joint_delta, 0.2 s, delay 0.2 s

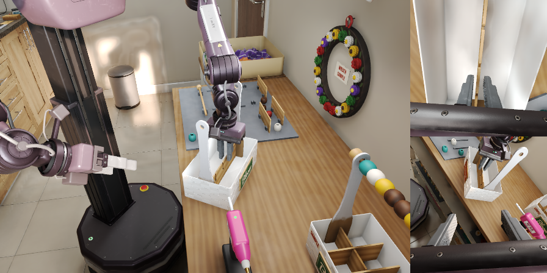R joints 64 83 -99 98 -25 35 3, 438 -297 239, 25 74 -63, 88 9 46, 74. L joints 68 -1 -115 44 -58 1 -123, 521 32 71, 0 1 -100, -99 -11 0, 16. Torso joints 888. Base. Camera 874 -604 656, -46 68 -57, 85 53 -5

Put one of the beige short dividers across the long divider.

R500501500501500499500500 L569616548760443415613503 B500500500
